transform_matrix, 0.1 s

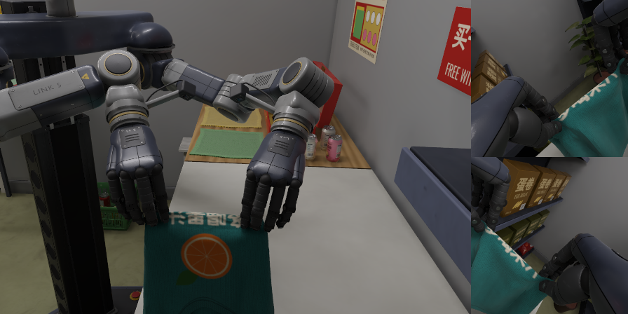R 558 -137 1094, 26 0 -96, 81 -54 22, 1, tips 14 35 125, 22 49 125, 4 52 126, -13 47 122, -28 49 109. L 665 -48 1094, -4 -25 -97, -42 88 -21, 0, tips 18 -37 124, 22 -52 126, 5 -50 124, -12 -47 122, -28 -49 109. Base. Camera 958 -424 1420, -60 68 -42, 74 67 4
right matrix: 0.525 0.809 0.263 0.558 0.839 -0.544 0.000 -0.137 0.143 0.220 -0.965 1.094; gripper: 0.001; thumb: 0.014 0.035 0.125; index: 0.022 0.049 0.125; middle: 0.004 0.052 0.126; ring: -0.013 0.047 0.122; little: -0.028 0.049 0.109
left matrix: -0.905 -0.423 -0.036 0.665 -0.402 0.881 -0.249 -0.048 0.137 -0.211 -0.968 1.094; gripper: 0.000; thumb: 0.018 -0.037 0.124; index: 0.022 -0.052 0.126; middle: 0.005 -0.050 0.124; ring: -0.012 -0.047 0.122; little: -0.028 -0.049 0.109
base: 0.000 0.000 0.000

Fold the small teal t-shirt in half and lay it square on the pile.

right matrix: 0.527 0.812 0.251 0.559 0.839 -0.544 -0.003 -0.136 0.133 0.212 -0.968 1.091; gripper: 0.000; thumb: 0.021 0.078 0.102; index: 0.018 0.026 0.113; middle: 0.005 0.040 0.120; ring: -0.012 0.047 0.122
left matrix: -0.909 -0.415 -0.035 0.662 -0.392 0.883 -0.259 -0.047 0.138 -0.222 -0.965 1.090; thumb: 0.021 -0.076 0.102; index: 0.018 -0.025 0.113; middle: 0.005 -0.042 0.120; little: -0.028 -0.050 0.109
